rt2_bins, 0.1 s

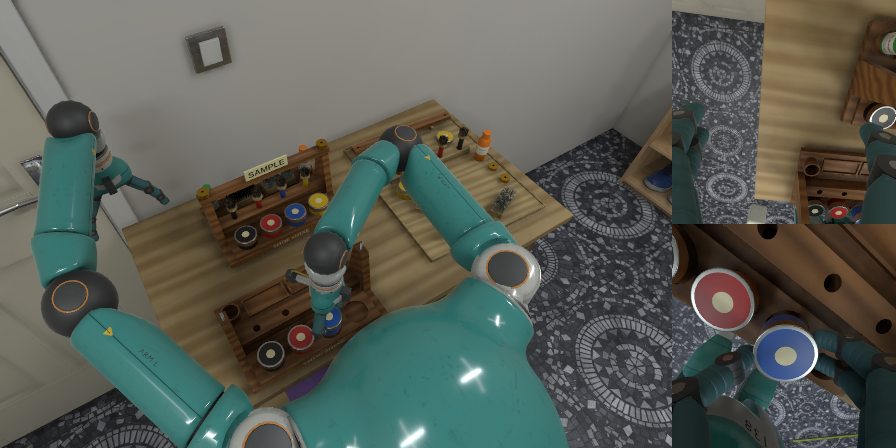R 284 -2 84, 1 0 -100, 58 -82 1, 47, tips 0 -32 145, 12 32 146, -12 32 146. L 645 238 225, 0 0 -100, 0 -100 0, 126, tips 0 75 145, 12 -74 147, -12 -74 147. Base. Camera -68 218 924, 51 -35 -79, -58 -82 -1

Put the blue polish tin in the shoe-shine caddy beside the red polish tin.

0 128 128 123 127 129 128 190 128 128 128 128 128 128 128 128 128 128 128 128 128 128 128 0 128 128 128 128 128 128 128 128 128 128 128 128
